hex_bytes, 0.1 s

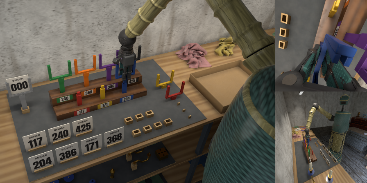R 9 950 1208, 1 100 0, -46 0 89, 17. Base. Camera 1121, 5 66 75, 100 -8 0

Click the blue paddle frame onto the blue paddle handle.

7FF801846800800800FFF800800800
